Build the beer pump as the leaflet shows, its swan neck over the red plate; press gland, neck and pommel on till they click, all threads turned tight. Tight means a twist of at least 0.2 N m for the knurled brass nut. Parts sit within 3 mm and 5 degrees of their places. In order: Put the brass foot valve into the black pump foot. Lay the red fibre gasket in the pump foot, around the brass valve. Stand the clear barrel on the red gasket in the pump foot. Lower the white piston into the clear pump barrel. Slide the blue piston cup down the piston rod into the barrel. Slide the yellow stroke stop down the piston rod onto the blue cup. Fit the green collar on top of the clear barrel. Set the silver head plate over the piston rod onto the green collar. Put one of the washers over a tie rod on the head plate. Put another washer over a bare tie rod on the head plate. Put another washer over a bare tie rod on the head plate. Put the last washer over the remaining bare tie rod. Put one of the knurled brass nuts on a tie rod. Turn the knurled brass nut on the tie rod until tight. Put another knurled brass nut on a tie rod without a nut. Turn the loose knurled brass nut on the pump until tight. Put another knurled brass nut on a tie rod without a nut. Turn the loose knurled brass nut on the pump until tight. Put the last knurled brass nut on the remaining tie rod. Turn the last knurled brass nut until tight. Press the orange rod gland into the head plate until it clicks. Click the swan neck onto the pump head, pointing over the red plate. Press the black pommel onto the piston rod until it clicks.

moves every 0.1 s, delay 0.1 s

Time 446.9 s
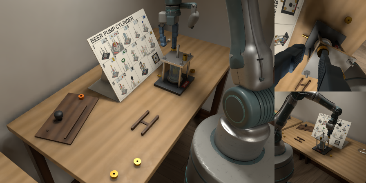C539 R542633498505598481592488463031e567528429

R502505486
R496504487
R495504490
hold
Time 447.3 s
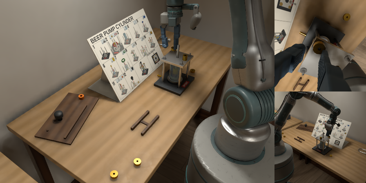C539 R542633495506598481592487463031e568527427

hold
hold
R494504497
R490504498
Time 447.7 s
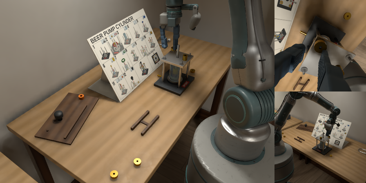C539 R542633494506598481592487463031e567527427

R489505502
R493505506
R498505509
R503505509
